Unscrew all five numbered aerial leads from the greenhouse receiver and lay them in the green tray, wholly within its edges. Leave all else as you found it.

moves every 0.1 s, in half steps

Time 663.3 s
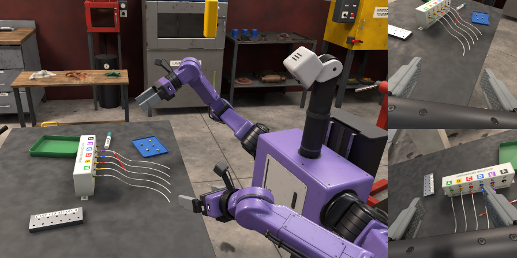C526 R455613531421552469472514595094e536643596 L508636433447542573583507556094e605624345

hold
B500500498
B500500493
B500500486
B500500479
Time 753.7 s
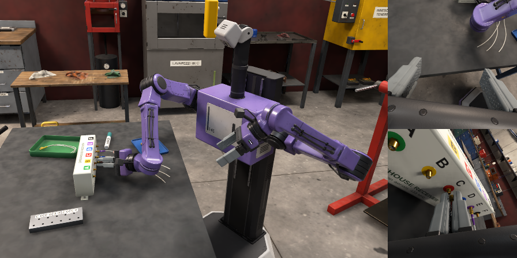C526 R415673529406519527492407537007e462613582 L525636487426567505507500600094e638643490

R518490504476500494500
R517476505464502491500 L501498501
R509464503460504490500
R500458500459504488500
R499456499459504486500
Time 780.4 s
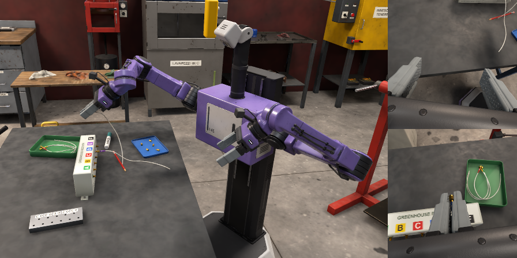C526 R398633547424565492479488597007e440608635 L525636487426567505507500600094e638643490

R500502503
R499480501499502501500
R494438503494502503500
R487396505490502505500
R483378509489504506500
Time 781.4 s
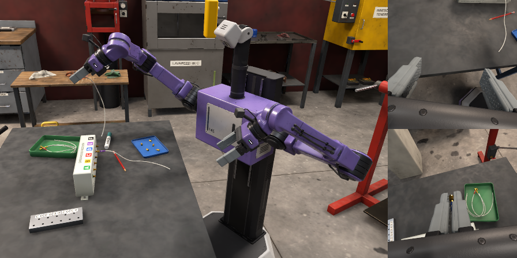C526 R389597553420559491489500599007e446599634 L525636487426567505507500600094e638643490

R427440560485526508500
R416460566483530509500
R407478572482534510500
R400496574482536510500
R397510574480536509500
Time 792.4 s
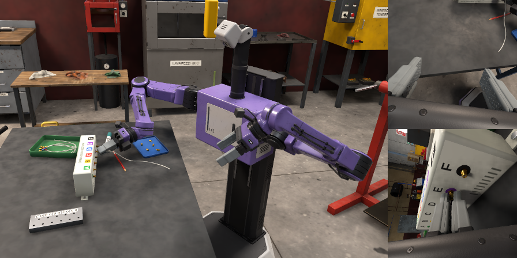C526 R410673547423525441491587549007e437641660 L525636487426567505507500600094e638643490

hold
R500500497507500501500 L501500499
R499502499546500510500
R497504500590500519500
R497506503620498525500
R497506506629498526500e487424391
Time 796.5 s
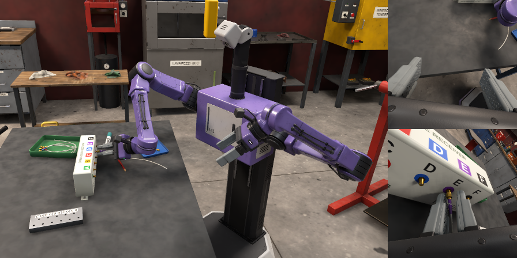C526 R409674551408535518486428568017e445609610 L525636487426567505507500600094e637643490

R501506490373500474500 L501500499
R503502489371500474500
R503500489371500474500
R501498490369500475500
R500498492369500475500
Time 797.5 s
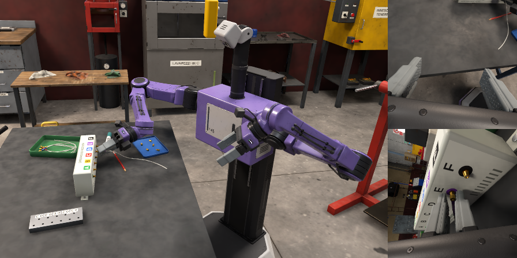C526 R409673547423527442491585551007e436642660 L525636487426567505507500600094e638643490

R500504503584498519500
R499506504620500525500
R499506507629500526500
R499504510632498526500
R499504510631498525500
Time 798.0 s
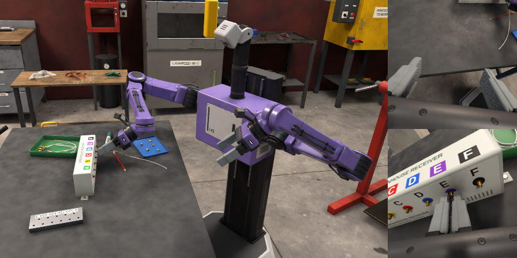C526 R409674548416549475481518597007e433628641 L525636487426567505507500600094e638643490

R497502511631500525500
R499500513631500525500
R498498514631500525500
R498496514622502522500
R499496513585502515500
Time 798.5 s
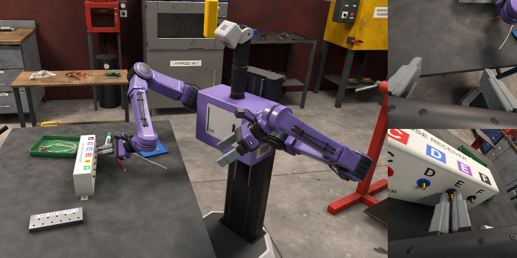C526 R409673549407532519487424564007e445609607 L526636486426567505507500600094e638643490

L499498504
R499498510511502503500
hold
hold
hold
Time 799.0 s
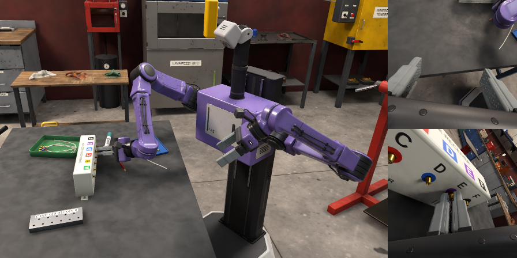C526 R409673549406525524490413549007e449608602 L525636487426567505507500600094e638643490

R499502510454504490510
R499504507410504481500
R499504501378502475500
R500506492371500474500 L500500503
R501504487369500475500
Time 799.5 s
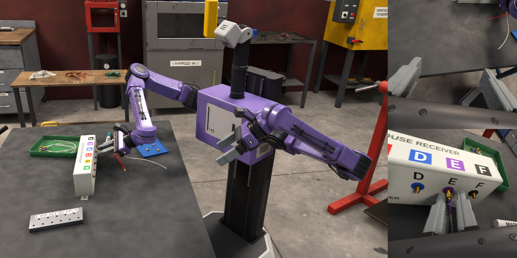C526 R409674550412547502481462590017e438616623 L525636487426567505507500600094e638643490

R503500489369502475500 L503500497
R503496491369502475500
R501494493369500475500
R501494493369498475500 L499500501
R500494494376498477500
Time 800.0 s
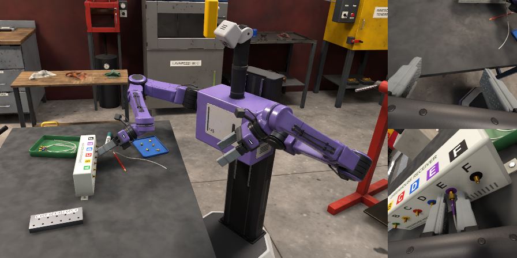C526 R409674547420540454485560579017e434637653 L526636487426567505507500600094e638643490

R503496497413498481500
R504498498462498491483
R503502500530498506500
R499504504584500519500 L499500499
R499504504618498523500 L501500499
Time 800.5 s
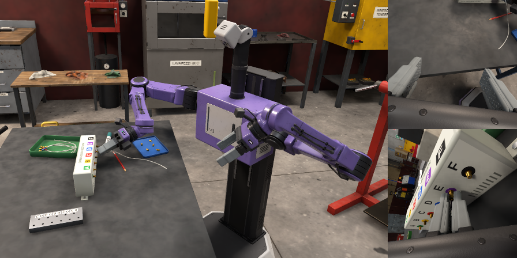C526 R410674547422535448487572569007e435639657 L525636487426567505507500600094e638643490

R499504507629498526500 L500500500
R497504509632498526500
R497502511632498526500
R497502511631500525500
R496500513631500525500
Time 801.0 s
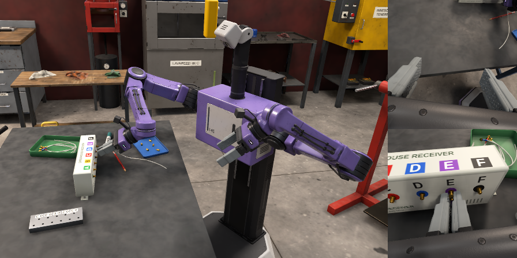C526 R409674549413548495481475595007e436619628 L526636487426567505507500600094e638643490

R498498514629500526500
R496494513622500522500
R497494511584502516500
R499496510533502506510
R499500507466502492500
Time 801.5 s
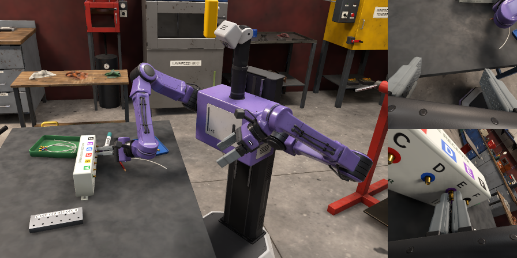C526 R409673550407526525490414550016e449608602 L525637486426567505507500600094e638643490

R500504503412500483500e435538604
R500508494382500477500
R501506490372500475500 L501500499
R500502489371500474500 L501500499
R501498490369500475500
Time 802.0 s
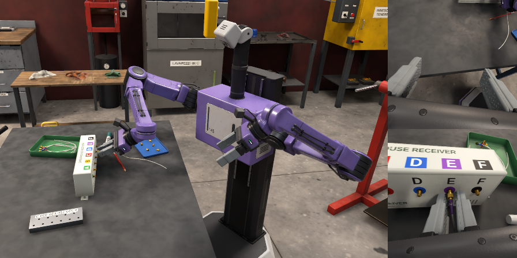C526 R410674549413549492481481596017e435621630 L525636487426567505507500600094e638643490

R500498492369500475500
R501496493368500474500
R501494493368500474500
R503494494376498477500
R504496496413498484500 L500500500
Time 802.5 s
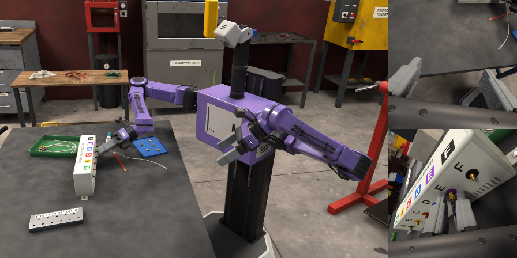C526 R409673547422533448488575565017e435641657 L526636487426567505507500600094e638643490

R504500498463496493483
R501502501530498506500 L497500500
R500504503585498517500
R500504506618500523500 L500500500
R499504507629500526500
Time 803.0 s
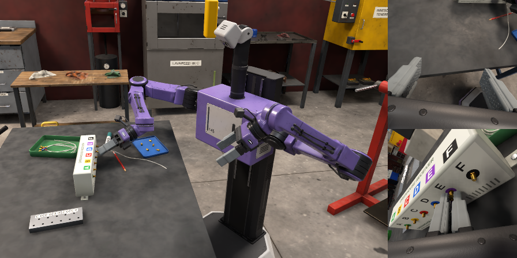C526 R410674548420541456484556581007e434637652 L525636487426567505507500600094e638643490

R499504510631498525500
R499502510631498525500
R497502511631498525500
R498500514631500525500
R498498514631500525500
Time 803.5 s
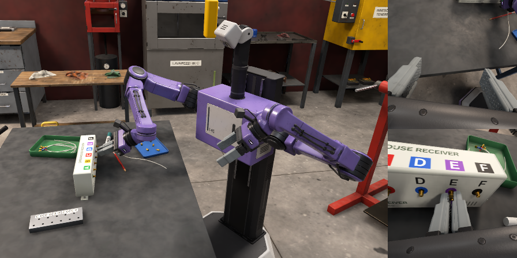C526 R409674549411544504482456588007e438616621 L526636487426567505507500600094e638643490

R498496514621502523500
R497494511584502516500
R497496511533502506510
R499500510466502492500
R500504506413500481500
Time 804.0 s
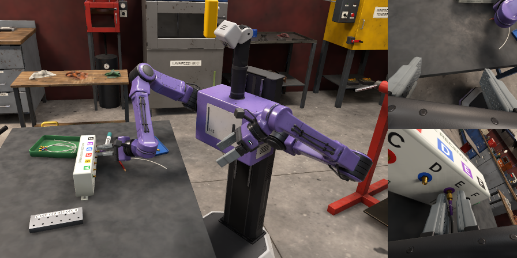C526 R409673551407529524489418556017e447609605 L525636487426567505507500600094e638643490

R501508496382500477500
R501504490372500475500 L501500499
R501502487369502475500
R501500487369500475500
R501498490369500475500
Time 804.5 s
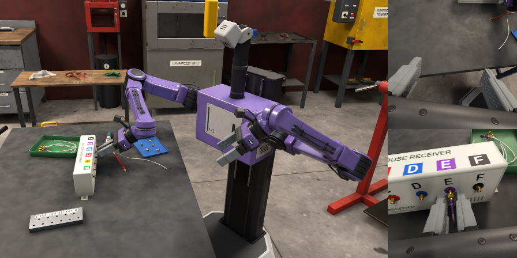C526 R410674549415550482481502598017e433626636 L526636487426567505507500600094e638643490

R501496493369500475500
R501494493368500474500
R503494494376498477500
R503496497412498483500
R504498498463496493483
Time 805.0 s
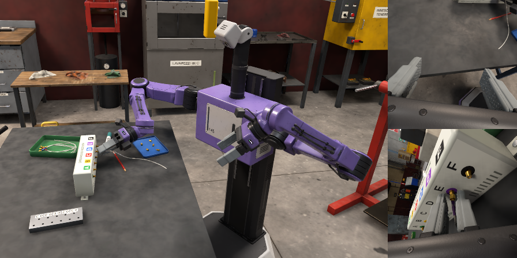C526 R410673547423528443490583555017e436643660 L526636487426567505507500600094e638643490

R501502501533498506500 L497502500
R500504503590498519500
R500506503627500526500 L501500499
R500506508639498527500 L501500499
R502506510641498526500
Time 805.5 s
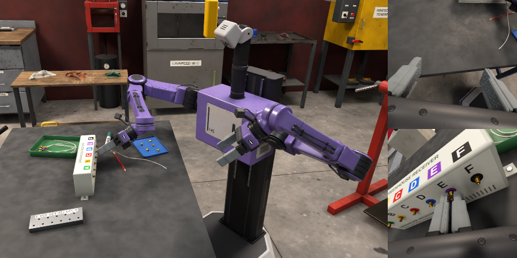C526 R410674548418547467482534593007e433633646 L526636487426567505507500600094e638643490

R500504511641498526500 L499500501
R502502513641500526500
R502500516641500526500
R505498515639500524500
R505494515631502525500
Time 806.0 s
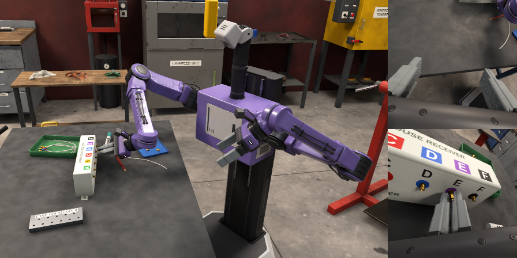C526 R410673549408535516486430570007e443611611 L525636486426567505507500600094e638643490

R506494514591504517500
hold
R503496511513502501500
hold
R499502499
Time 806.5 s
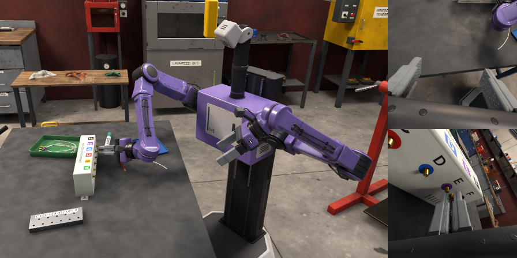C526 R410672552406519529493407537007e452607598 L525636487426567505507500600094e638643490

R501502496 L501502496
hold
hold
R511494503487500496500
R518488504473502494500
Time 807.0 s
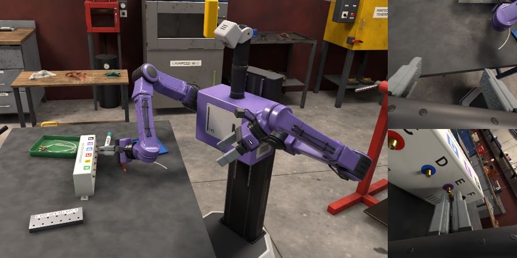C526 R411673551406520528492408538007e451607598 L525636487426567505507500600094e638643490

R517476502464502491500
R509464503460504490500
R501458501459504488500
R497456500459504488500
R493454502459504488500 L499500501
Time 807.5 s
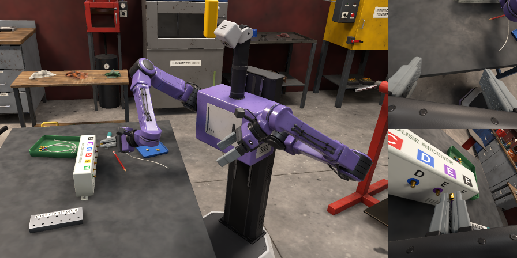C526 R413665551409535522486425565007e447605611 L525636487426567505507500600094e638643490

R490450502459504488500
R486446503459506486500
R480444506459506486500e475516570
R471438508460504484500
R461432512460504484500
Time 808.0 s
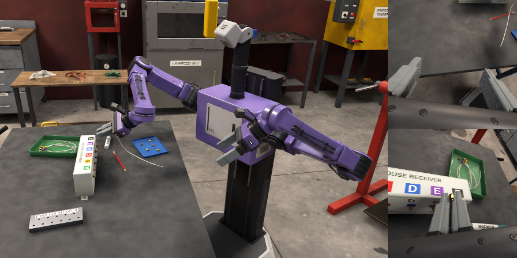C526 R410653552415551511482452586007e441607627 L525636487426567505507500600094e638643490

R454428514461504483500
R452424516461504483500
R450424516461504483500
R452426516464504483500
R466450509476502488500
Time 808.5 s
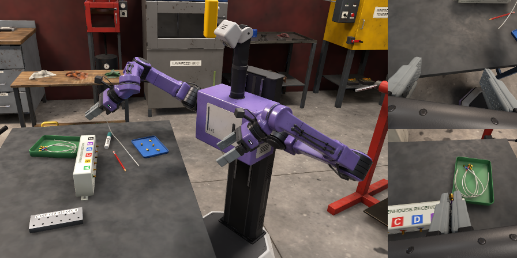C526 R399636555423564496481482597007e439612641 L525636487426567505507500600094e638643490

R485476505
R497494500497500500500
R501500499 L501500499
R501500499
hold
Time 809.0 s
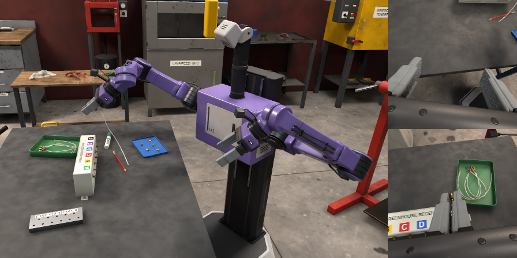C526 R397633556424565493481488597007e439612642 L525636487426567505507500600094e638643490

hold
R494456500496500502500
R490410502490502505500
R485376508489504506500
R482374510487506507500
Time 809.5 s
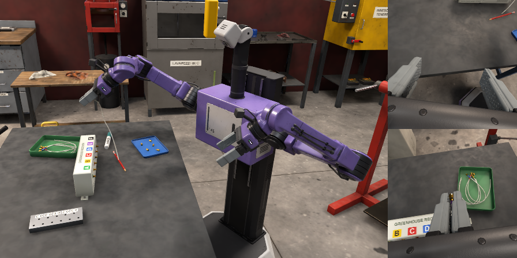C526 R395620556423563491482492598007e441608642 L525636487426567505507500600094e638643490

R472378515487508507500
R462382519486512509500
R451394528486516509500
R443410534485520510500
R432434543483524509500
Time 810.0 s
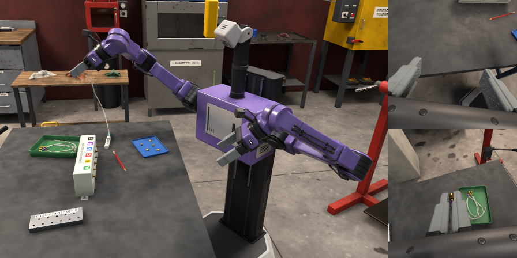C526 R386595561419558493492501600007e445601639 L526636487426567505507500600094e638643490

R422454550483528509500
R411474556483532509500
R404490561482534508500
R398506561480536509500
R397518560479536511500
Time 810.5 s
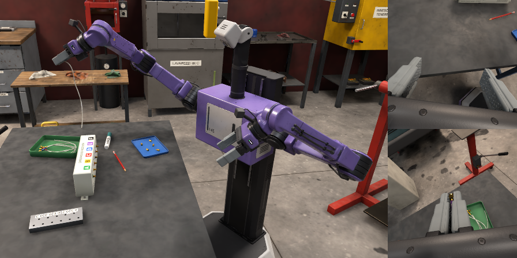C526 R366589574416553506516516597007e444602636 L525636487426567505507500600094e638643490

R397532557481538512500
R398542555482538513500
R402552551482538513500
R406558544482536516500
R415566538483534515500
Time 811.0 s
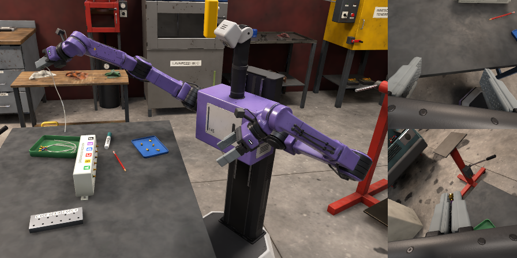C526 R344598586415548523541532585007e440608630 L525636487426567505507500600094e638643490

R426572529485532513500
R443578520488528510500
R462582508492522506500
R486586495497516500500
R505588483500508494500e486536498
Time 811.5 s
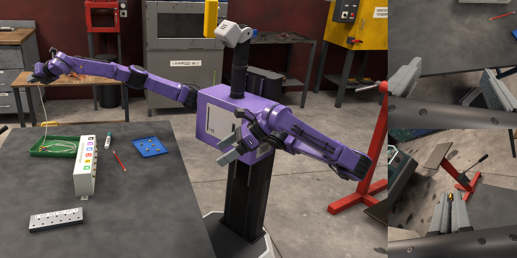C526 R332616590418545537555542572007e437616622 L525636487426567505507500600094e638643490

R523592470504500487500
R534596464505494483500
R541600459509488479500
R541604456509482476500
R534612458511474474500
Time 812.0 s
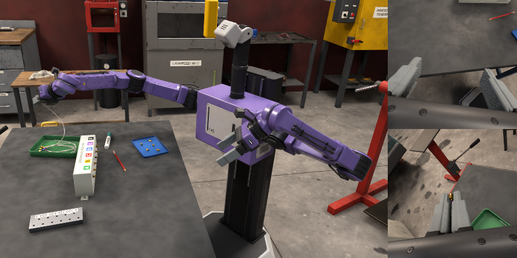C526 R339638582423553535556531577007e435623626 L525636487426567505507500600094e638643490

R523618458508470474500
R510620463509466476500
R499618466511464477500
R494614472512464478500
R494610478514464480500
